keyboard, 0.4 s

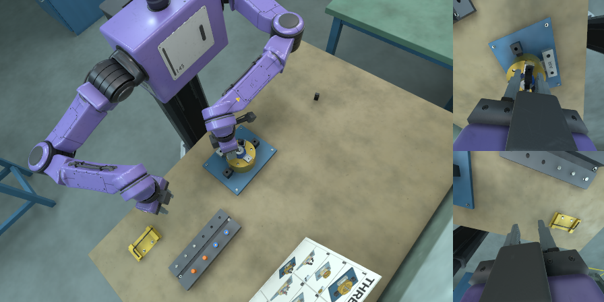R -305 766 194, 0 100 0, -25 0 -97, 40. L -107 785 365, 0 100 0, -30 0 96, 32. Base. Camera 898, -14 90 42, 99 15 0

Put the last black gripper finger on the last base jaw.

L> d25 r47 w20 q3
